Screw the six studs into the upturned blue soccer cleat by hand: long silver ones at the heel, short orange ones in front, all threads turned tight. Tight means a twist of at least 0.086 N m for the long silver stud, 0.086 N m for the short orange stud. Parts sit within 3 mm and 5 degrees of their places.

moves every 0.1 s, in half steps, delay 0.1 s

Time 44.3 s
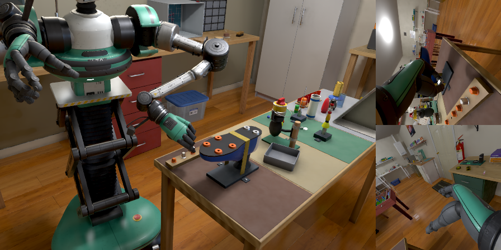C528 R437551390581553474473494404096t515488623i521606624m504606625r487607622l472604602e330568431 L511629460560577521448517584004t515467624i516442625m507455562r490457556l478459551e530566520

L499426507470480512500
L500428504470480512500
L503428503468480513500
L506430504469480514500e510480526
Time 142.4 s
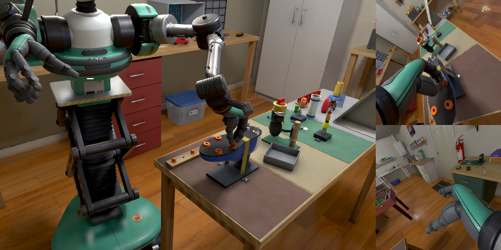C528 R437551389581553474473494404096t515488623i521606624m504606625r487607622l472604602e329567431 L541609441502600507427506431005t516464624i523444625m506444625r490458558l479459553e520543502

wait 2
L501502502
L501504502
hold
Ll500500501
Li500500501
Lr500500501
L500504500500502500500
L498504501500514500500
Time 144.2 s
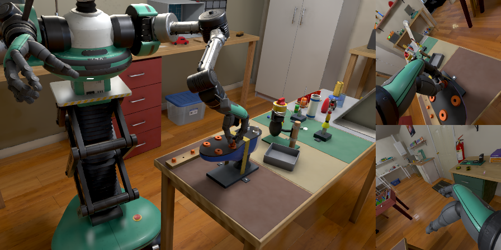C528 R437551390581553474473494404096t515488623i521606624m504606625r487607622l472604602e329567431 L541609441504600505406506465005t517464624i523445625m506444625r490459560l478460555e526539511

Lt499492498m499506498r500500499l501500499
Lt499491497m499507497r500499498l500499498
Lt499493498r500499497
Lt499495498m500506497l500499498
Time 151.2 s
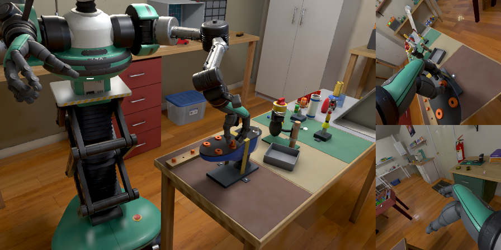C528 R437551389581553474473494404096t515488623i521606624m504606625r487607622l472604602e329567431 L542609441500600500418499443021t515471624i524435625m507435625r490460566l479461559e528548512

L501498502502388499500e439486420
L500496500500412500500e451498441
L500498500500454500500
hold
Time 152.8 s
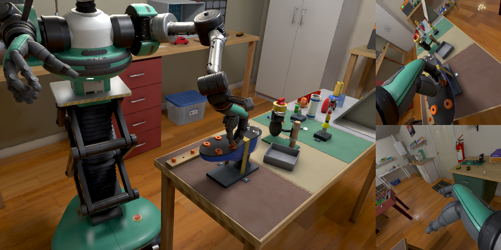C528 R436551389581553474473494404096t515488623i521606624m504606625r487607622l472604602e329567431 L541609441499600500415499448006t516464624i523444624m506442625r491460563l479461556e525538509

L501500502500614500500
L501500502500614500500m500502499r499499499l500499499
L501500502498612501500t498494498i500501499e534502597
L499502503499612503500e532522602
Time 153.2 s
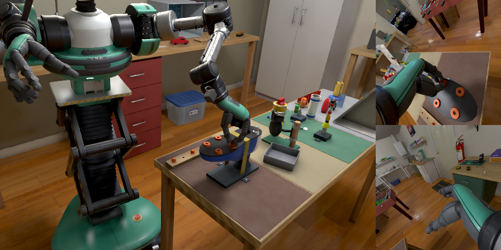C528 R436551390581553474473494404096t515488623i521606624m504606625r487607622l472604602e329567431 L541609441500600500404500527006t516464624i523444625m506442624r490460561l479460555e532535528

L501502502499614503500
L501500502498612501500t498495499m500503499
L501500502498600501500
L503500501498588501500
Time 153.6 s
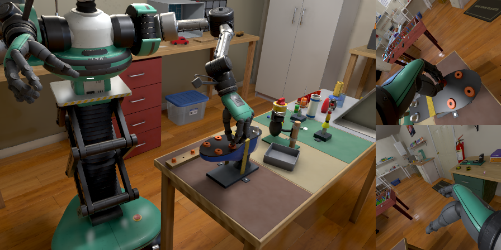C528 R437551390581553474473494404096t515488623i521606624m504606625r487607622l472604602e329567431 L541609441500600501444499583006t515463624i524444624m506441625r490459561l479459555e536540542

L503502501498582501500e504510518
L503502501498580501500
L504500500498578501500e503530492
L504500498498582501500e503546483
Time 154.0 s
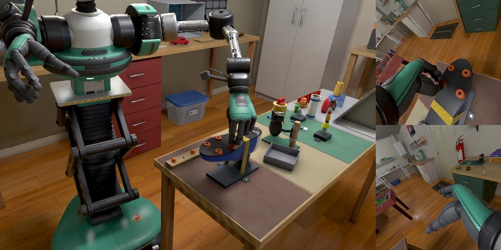C528 R437551390581553474473494404096t515488623i521606624m504606625r487607622l472604602e329567431 L541609441500600501499499600006t515463624i523444624m506441625r490459561l479459555e536543547

L502500499498590501500e502552462
L502502499498598501500i500501500
L502502499500606500500
L502502499500612500500
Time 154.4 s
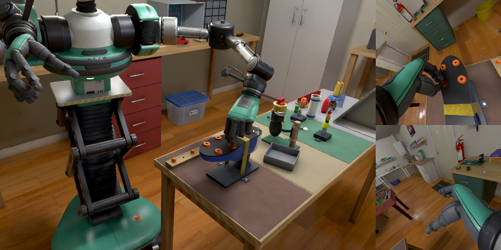C528 R437551390581553474473494404096t515488623i521606624m504606625r487607622l472604602e329567431 L542609442500600500568500574004t515462624i524444624m506442625r490459561l479459555e536553536

L500502500501614502500i499502500
L498502501501608502500t501496499
L498502501502570499500m500503500
L498502501502528499500e480494463
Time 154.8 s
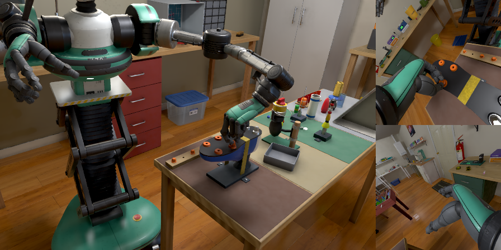C528 R437551389581553474473494404096t515488623i521606624m504606625r487607622l472604602e329567431 L542609441499600499599501516004t515463624i523445625m506443624r490459561l479459555e530556517

Lt500495498
L499502503m500502499
Lt500494498i500502499
hold
Lt499497499i500499500m500499500r500500501l500501501
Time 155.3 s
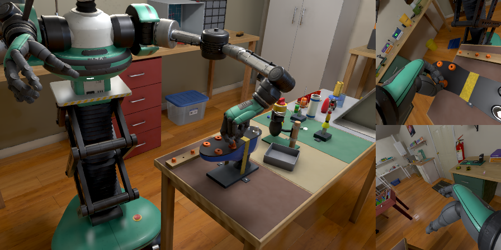C528 R437551390581553474473494404096t515488623i521606624m504606625r487607622l472604602e329567431 L541609441499600499599501511003t516463624i523445625m506444625r490459561l479459555e528555512

L501500502502496499500t499503500i500494500m500495500r500500502l501501503
L501500502502490499500t499508501i501491501m500491501r500500505l501502503
L498498501502480499500t499508501i501491501l500501503
L498498501502462499500r500500502
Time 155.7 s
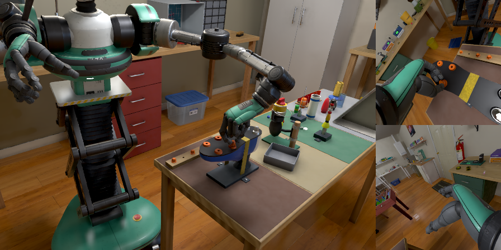C528 R437551389581553474473494404096t515488623i521606624m504606625r487607622l472604602e329567431 L541609441499600500598501518017t515469624i524437625m506437625r490460565l479461558e529555515

L501498502500440500500i500498500r500500501l500500501
L501500502500416500500e534492597
L501498502500398500500
L498498501500392500500
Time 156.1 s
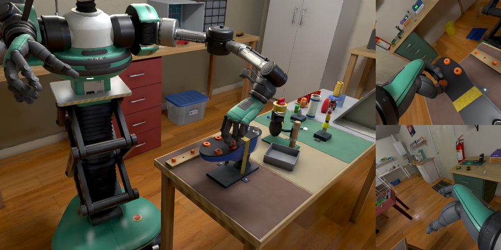C528 R437551390581553474473494404096t515488623i521606624m504606625r487607622l472604602e329567431 L542609441500600501574499567021t515471625i524435625m506435625r490460566l479461559e535553533

L498498501500392500500
L497498499497400499500e505476568
L497498499497410499500
L497498499500416500500
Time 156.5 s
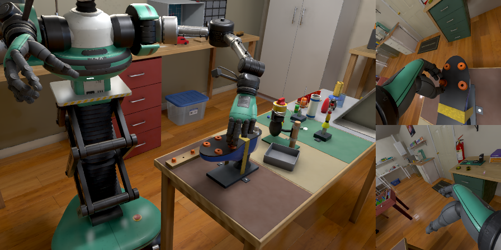C528 R437551390581553474473494404096t515488623i521606624m504606625r487607622l472604602e329567431 L541609442500600501519500598021t515471625i524435625m506435625r490460566l479461559e537551545

L499498498500418500500
L499500498500418500500
L499500498500410500500
L501500497502398499500
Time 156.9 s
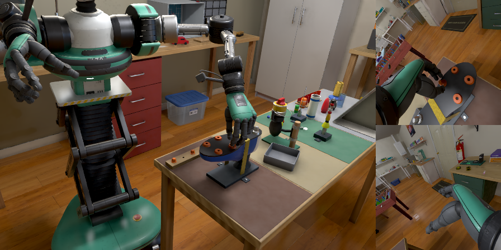C528 R437551390581553474473494404096t515488623i521606624m504606625r487607622l472604602e329567431 L541609441499600500453499588021t515471625i524435625m506435625r490460566l479461559e537547547

L503498497501390497500
L501498497501388497500
L501498497502388499500
L502502499502386499500e475496399
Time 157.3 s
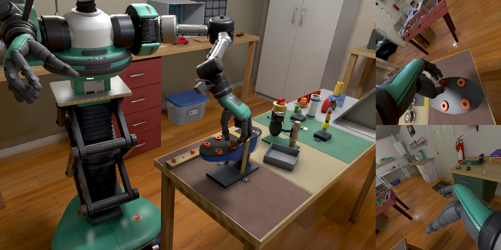C528 R437551390581553474473494404096t515488623i521606624m504606625r487607622l472604602e329567431 L541609441499600499404499529021t515471625i524435625m506435625r490460566l479461559e535547532

L502500499502386499500
L500500500504386498500e460504400
L498500501503388501500
L498502501503388501500e450498411
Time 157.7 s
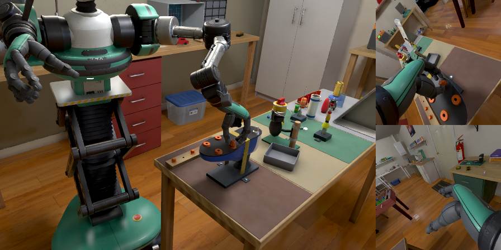C528 R437551390581553474473494404096t515488623i521606624m504606625r487607622l472604602e329567431 L542609441500600499408500460021t515471625i524435625m506435625r490460566l479461559e530547517

L499504503503388501500e443484414
L502498499502388499500e438492419
L502496499500412500500e451502441
L500500500500456500500
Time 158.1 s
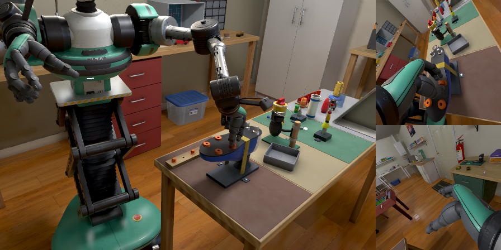C528 R437551389581553474473494404096t515488623i521606624m504606625r487607622l472604602e329567431 L542610441499600500470500405021t515471625i524435625m506435625r490460566l479461559e516547497

L501498502500488500500
hold
hold
L500500500500504500500t500494500i500505500m500505500
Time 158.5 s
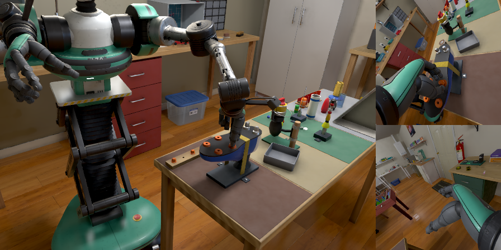C528 R437551390581553474473494404096t515488623i521606624m504606625r487607622l472604602e329567431 L542609441499600500475500403021t515471625i524435625m506435625r490460566l479461559e515547496

L500500500500506500500
L500500500500506500500t500494500i500505500m500505500
L500498500500510500500i500503500
L500498500500528500500t501495498i499502499m500503498r500500499
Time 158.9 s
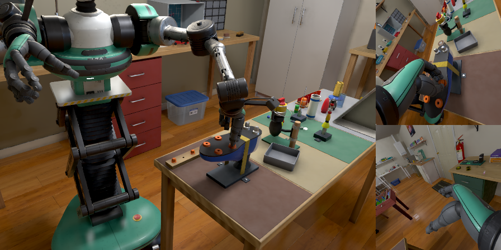C528 R437551389581553474473494404096t515488623i521606624m504606625r487607622l472604602e329567431 L542609441499600500471500404011t515466625i524440625m506440626r490460566l479461559e516547496

L500500500500548500500t501490497i499504499m500505498r500500497l500499498
L500500500498576501500t501493498i499502499m500504498l501500497
L501498502498600501500t500494498r500500497l501499497e542460562
L501500502500612500500t499497499r500500497l501499498
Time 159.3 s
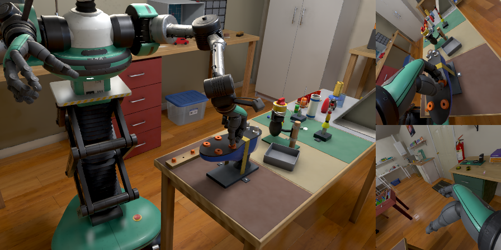C528 R436551389581553474473494404096t515488623i521606624m504606625r487607622l472604602e329567431 L541609441499600500427499432005t516463624i523443624m506441625r490460563l479461557e523541505

L499500503500614500500t499495498i500501500r500500497l500500498
L499500503500612500500r500499498l500499498e541478589
L499502503498612501500m500501500
L499502503498614501500e532496598
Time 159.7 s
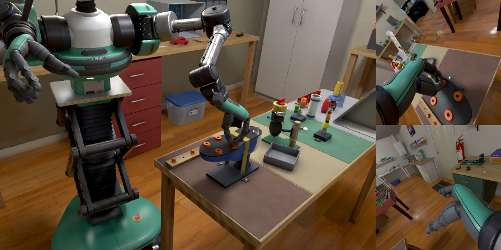C528 R437551389581553474473494404096t515488623i521606624m504606625r487607622l472604602e329567431 L541609441500600500400500496004t516463624i523444624m506443624r490459560l479460554e529537518

L500502504501614502500l500500501
L502502504501614502500t498496499
L502502504498612501500m500502499e513518584
L503502503496600502500t497497499
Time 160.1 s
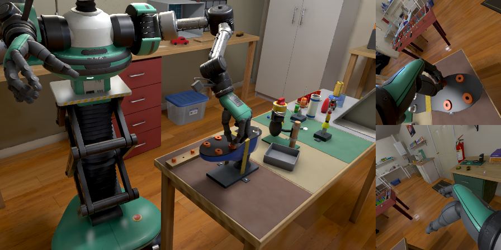C528 R437551390581553474473494404096t515488623i521606624m504606625r487607622l472604602e329566431 L541609441500600501429499571004t516462623i523444625m506442625r490459560l478460555e535538538

L503502503499588503500m500503499r500500501
L503502501499582503500
L504502500498578501500
L504502500498578501500e504538494
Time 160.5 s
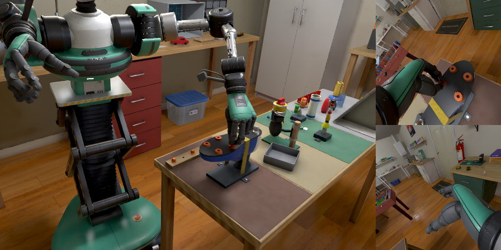C528 R437551390581553474473494404096t515488623i521606624m504606625r487607622l472604602e329567431 L541609441500600501486499599004t515462623i523444624m506442625r490459561l478460555e536541547

L504502500499580503500
L504502500499586503500t498496499e502550466
L504502498499592503500
L504502498501602502500
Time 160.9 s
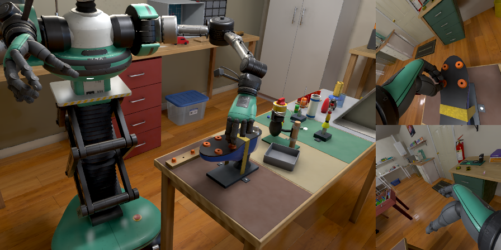C528 R436551390581553474473494404096t515488623i521606624m504606625r487607622l472604602e329567431 L541609442501600500544500590004t516462624i523444624m506442625r490459561l478460555e537549544

L504502498501610502500
L501502497502614504500e463514374
L501502497502608504500
L499502498502572504500t497497499i500502499
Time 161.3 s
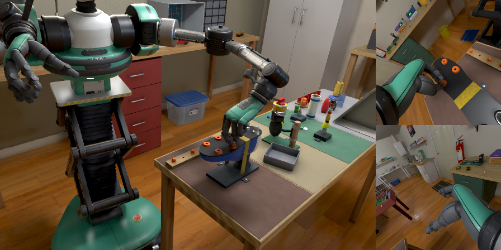C528 R437551390581553474473494404096t515488623i521606624m504606625r487607622l472604602e329567431 L542609442500600500597500524004t516461623i523444625m506442625r490459561l478460555e530554517

L497502499501530502500
hold
Li500501500
Lt498497499m500502499
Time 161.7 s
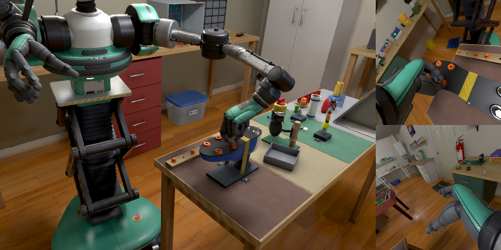C528 R437551390581553474473494404096t515488623i521606624m504606625r487607622l472604602e329567431 L542609442500600499599500511003t515462624i523445624m506442625r490459561l478460555e528555513

L499500498t499499500m500501500
L499500498501496502500t500501500i500499500m500499500
L499500498501490502500t500501500i500498500
L499500498500482500500t500502500i500497500m500498500
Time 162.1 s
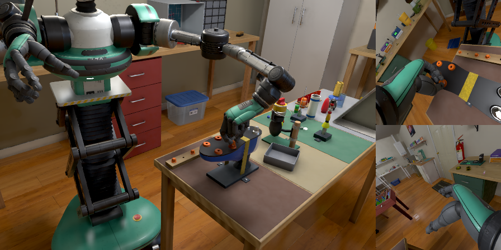C528 R437551390581553474473494404096t515488623i521606624m504606625r487607622l472604602e329567431 L542609442499600500599501514005t516463624i523444624m506441625r490459561l478460555e528555513

L500500500500464500500t499503500i500497500m500497500
L498500501500442500500t499506500i500495500m500495500e531492572
L498500501500418500500t499507500i500495501r500500502l500500502
L499498503500400500500i500495501m500497500
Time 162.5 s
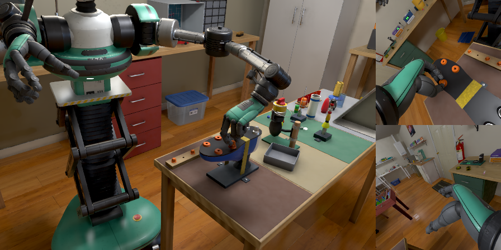C528 R437551389581553474473494404096t515488623i521606624m504606625r487607622l472604602e329567431 L541610441500600501586500551015t515468624i523439624m506437625r490459562l478460556e534554526

L499498503500392500500r500500502e522482604
L498496501500392500500r500500502l500500502
L497498499497400499500r500500502
L499498498497410499500
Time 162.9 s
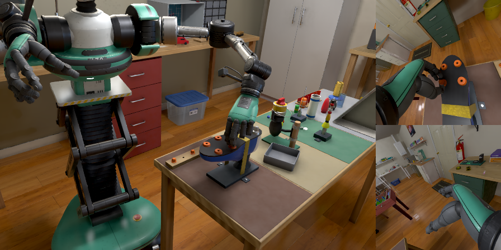C528 R437551390581553474473494404096t515488623i521606624m504606625r487607622l472604602e329567431 L541609442500600501536499593020t515471624i523436625m506436625r490459564l478460558e537551542

L499498498498416501500i500499500r500501501l501501501
L499498498500418500500r500501501e499478507
L499500498502416499500
L499498498500412500500
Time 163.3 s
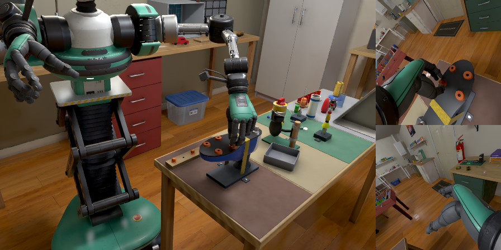C528 R437551390581553474473494404096t515488623i521606624m504606625r487607622l472604602e329567431 L541609441499600501470499595021t515471624i523435625m506436625r490460566l479461559e536546548

L499500498500402500500
L501500497502394499500
L503500497502390499500
L504500498502388499500
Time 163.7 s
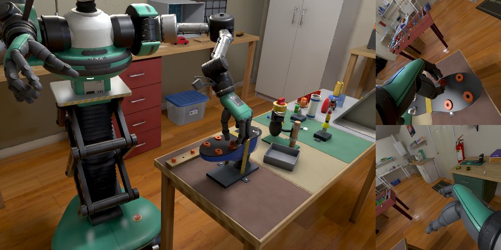C528 R437551390581553474473494404096t515488623i521606624m504606625r487607622l472604602e329567431 L541609441499600500414499551021t515471624i523435625m506436625r490460566l479461559e536545537

L502500499504388498500e476494401
L502500499504386498500
L500498500504386498500
L498500501503386501500e458514409
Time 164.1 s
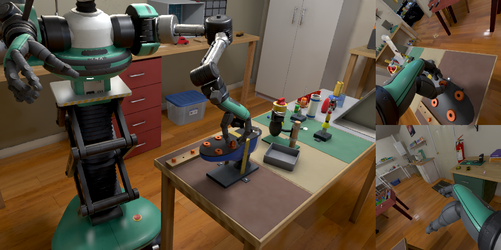C528 R437551390581553474473494404096t515488623i521606624m504606625r487607622l472604602e329567431 L542609441500600499404499473021t515471624i523435625m506436625r490460566l479461559e530546517

L498502501503388501500e452510412
L499504503503388501500e445494415
L501504502503388501500e440496418
L502494499502404499500
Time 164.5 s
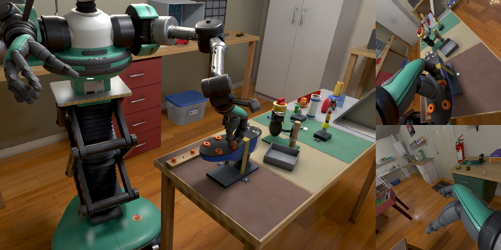C528 R437551389581553474473494404096t515488623i521606624m504606625r487607622l472604602e329567431 L542610441499600500453500412021t515471624i523435625m506436625r490460566l479461559e519546500

L498498501502446499500e469510466
hold
hold
hold
